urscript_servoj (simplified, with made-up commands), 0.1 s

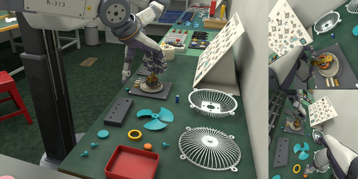R joints 108 75 -118 118 105 -44 -27, 458 -259 193, 0 -1 -100, 49 87 0, 96, tips 15 -12 123, 21 106 124, 4 106 125, -13 107 122, -28 104 102. L joints 67 22 -100 118 30 -101 113, 431 34 64, -2 1 -100, -96 -26 2, 5, tips 7 -31 106, 29 -60 108, 6 -44 74, -10 -41 66, -22 -40 59. Torso joints 729. Base. Camera 628 -820 459, -28 83 -48, 95 32 0
right: servoj([1.8799, 1.3133, -2.0545, 2.0575, 1.8272, -0.7747, -0.4674])
right: rq_move(0)
right: set_thumb([0.015, -0.012, 0.123])
right: set_index([0.021, 0.106, 0.124])
right: set_middle([0.004, 0.106, 0.125])
right: set_ring([-0.013, 0.107, 0.122])
right: set_little([-0.028, 0.104, 0.102])
left: servoj([1.1679, 0.3855, -1.7417, 2.0653, 0.5221, -1.7553, 1.9696])
left: rq_move(240)
left: set_thumb([0.007, -0.031, 0.106])
left: set_index([0.029, -0.060, 0.108])
left: set_middle([0.006, -0.044, 0.074])
left: set_ring([-0.010, -0.041, 0.066])
left: set_little([-0.022, -0.040, 0.059])
set_torso([0.729])
set_base([0.000, 0.000, 0.0000])

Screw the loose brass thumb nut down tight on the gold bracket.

left: rq_move(228)
left: set_thumb([0.016, -0.028, 0.106])
left: set_index([0.020, -0.065, 0.108])
left: set_ring([-0.010, -0.041, 0.067])
left: set_little([-0.021, -0.040, 0.059])
set_base([0.000, 0.000, -0.0001])
